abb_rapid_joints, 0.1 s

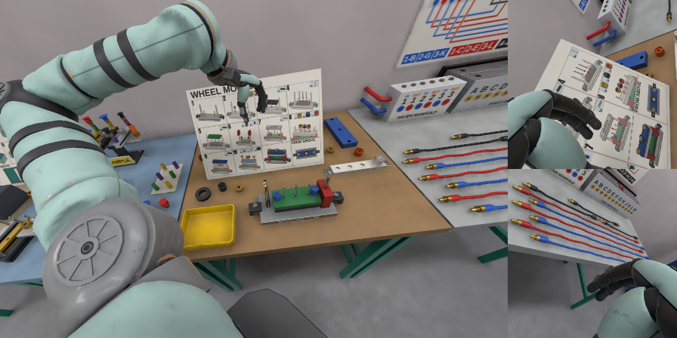R joints 145 112 -119 131 105 -77 70, 439 -333 1051, 0 1 -100, 100 0 0, 65, tips 12 1 104, 20 78 105, 5 78 105. L joints 109 112 -75 127 117 -83 68, 437 337 1091, 0 -3 -100, -100 -1 0, 43, tips 13 -12 105, 20 -67 105, 5 -67 106. Torso joints 189. Base. Head 41 39. Camera 157 57 1308, 45 52 -73, 65 -75 -13
T_ROB_R: MoveAbsJ [144.8,112.2,-118.9,130.9,105.5,-77.4,70.2], vmax, fine, tool0;
T_ROB_R: g_MoveTo 64.9;
T_ROB_R: Set_thumb [12.5,0.6,104.1];
T_ROB_R: Set_index [19.7,77.9,105.4];
T_ROB_R: Set_middle [5.3,78.2,105.1];
T_ROB_L: MoveAbsJ [109.4,112.2,-75.2,127.2,117.3,-82.6,68.3], vmax, fine, tool0;
T_ROB_L: g_MoveTo 43.1;
T_ROB_L: Set_thumb [12.5,-11.7,104.7];
T_ROB_L: Set_index [20.4,-67.4,105.2];
T_ROB_L: Set_middle [5.1,-67.4,105.7];
Set_torso [189.2];
Set_base [0.0,0.0,0.0];
Set_head [41.5,38.7];

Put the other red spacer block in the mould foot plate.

T_ROB_R: MoveAbsJ [144.8,112.1,-118.9,130.9,105.5,-77.4,70.2], vmax, fine, tool0;
T_ROB_R: g_MoveTo 64.8;
T_ROB_R: Set_thumb [12.4,-0.3,104.4];
T_ROB_R: Set_index [19.7,78.6,105.4];
T_ROB_R: Set_middle [5.2,78.6,105.1];
T_ROB_L: MoveAbsJ [111.1,113.0,-72.6,119.3,125.3,-86.7,62.3], vmax, fine, tool0;
T_ROB_L: g_MoveTo 67.8;
T_ROB_L: Set_thumb [12.6,1.0,104.7];
T_ROB_L: Set_index [20.4,-80.0,105.2];
T_ROB_L: Set_middle [5.2,-79.9,105.6];
Set_base [-0.1,0.1,0.0];
Set_head [41.4,38.7];
